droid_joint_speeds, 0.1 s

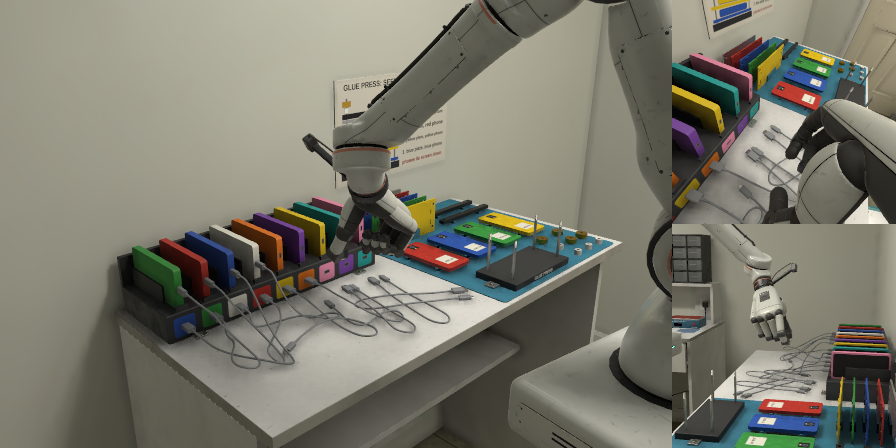R joints -27 17 117 -66 56 134, 613 131 115, 35 18 -92, 23 -97 -10, 27, tips 23 33 154, 23 100 156, 8 61 106, -14 57 93, -31 56 85. Torso joints 518. Base. Camera -288 748 572, 79 -51 -34, -55 -84 -2

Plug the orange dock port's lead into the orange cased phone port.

[0.00, 0.00, 0.00, 0.00, 0.00, 0.00, 0.82, 0.002, 0.020, -0.008, 0.003, -0.017, -0.002, 0.000, 0.000, 0.000, 0.000, 0.000, 0.000, 0.000, 0.000, 0.000, 0.000, 0.000, 0.000, 0.00]
